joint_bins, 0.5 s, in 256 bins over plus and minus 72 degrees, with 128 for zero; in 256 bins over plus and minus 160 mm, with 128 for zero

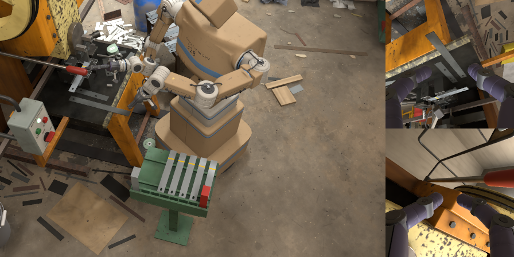R joints 17 18 -40 114 66 -16 -52, 524 -327 256, 90 -38 22, 11 68 72, 16, tips 0 -17 146, 0 16 147. L joints 100 -3 -84 67 -70 3 -14, 460 -65 176, 13 -45 -88, 99 11 9, 45, tips 0 31 146, 0 -31 146. Torso joints 321. Base. Camera 1111 885 1655, -42 -37 -83, -71 70 5

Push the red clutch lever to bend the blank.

149 139 128 142 113 101 102 34 128 128 128 128 128 128 128 128 128 128 128 128 128 92 128 128 128 128 128 128 128 128 128 128
